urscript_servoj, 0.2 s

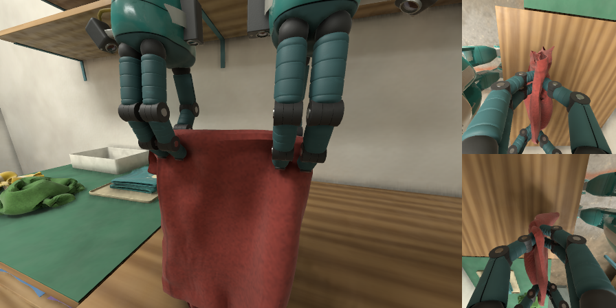R joints 111 38 -76 109 104 -87 -88, 356 14 250, 5 0 -100, -100 -4 -5, 0, tips 0 -8 144, 12 8 147, -12 9 147. L joints 93 64 -60 126 -78 96 86, 352 149 252, 5 1 -100, 100 5 5, 3, tips 0 11 145, 12 -9 147, -12 -9 147. Torso joints 480. Base. Head 18 14. Camera 197 28 285, 92 29 -24, 30 -95 0
servoj([1.9421, 0.6666, -1.3219, 1.8989, 1.8104, -1.5155, -1.5430]) # right
rq_move(255) # right
set_thumb([0.000, -0.008, 0.144]) # right
set_index([0.012, 0.008, 0.147]) # right
set_middle([-0.012, 0.009, 0.147]) # right
servoj([1.6272, 1.1216, -1.0524, 2.1986, -1.3605, 1.6772, 1.5008]) # left
rq_move(250) # left
set_thumb([0.000, 0.011, 0.145]) # left
set_index([0.012, -0.009, 0.147]) # left
set_middle([-0.012, -0.009, 0.147]) # left
set_torso([0.480])
set_base([0.000, 0.000, 0.0000])
set_head([0.3055, 0.2475])

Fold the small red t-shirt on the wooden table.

set_thumb([0.000, 0.016, 0.130]) # right
set_index([0.012, -0.015, 0.135]) # right
set_middle([-0.012, -0.012, 0.135]) # right
rq_move(255) # left
set_thumb([0.000, -0.015, 0.130]) # left
set_index([0.012, 0.014, 0.135]) # left
set_middle([-0.012, 0.015, 0.135]) # left
set_base([0.000, 0.000, -0.0001])
